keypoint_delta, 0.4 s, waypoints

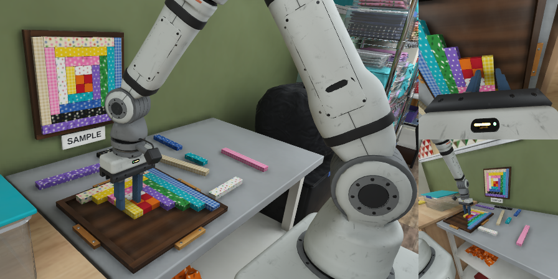R -143 402 598, 0 100 1, -64 1 -77, 33. Base. Camera 434, 4 37 93, 100 -9 0

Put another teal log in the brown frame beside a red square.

R508481516504499505495499494
